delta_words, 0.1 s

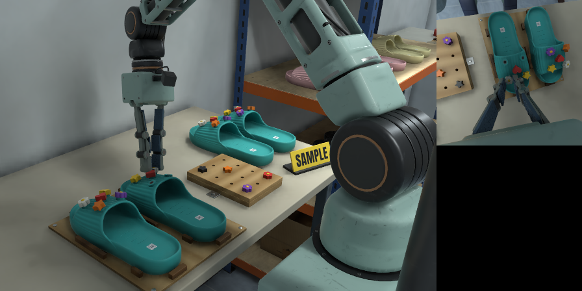R -117 456 890, 8 94 -33, -62 -22 -76, 21. Base. Camera 535, 2 42 91, 100 -5 0

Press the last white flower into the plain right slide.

R down 3 near 1 tipaway 0 close 20 B500500500
